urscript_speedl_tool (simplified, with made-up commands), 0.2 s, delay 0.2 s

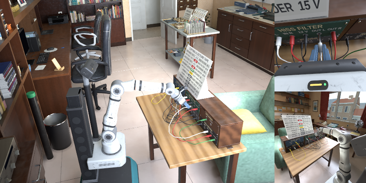R 316 982 1579, 62 77 15, 22 0 -97, 12. Camera 1862, -3 47 88, 100 7 0

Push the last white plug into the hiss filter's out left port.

speedl(in_tool([0.024, 0.001, 0.021, 0.00, 0.00, 0.00]), a=5)
rq_move(255)
